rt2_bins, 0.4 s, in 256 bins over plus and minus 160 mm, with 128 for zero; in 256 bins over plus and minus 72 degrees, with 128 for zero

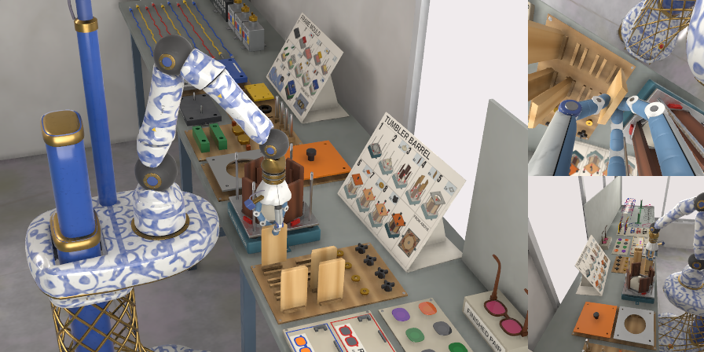R 330 -167 146, 0 0 -100, 2 100 0, 7, tips 0 -17 147, 7 6 144, -6 6 144. Base. Camera -224 -1748 1349, 27 80 -53, 95 -32 0

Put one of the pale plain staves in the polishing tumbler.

0 139 158 164 128 128 80 255 128 128 128 129 128 129 127 128 129 128 128 128
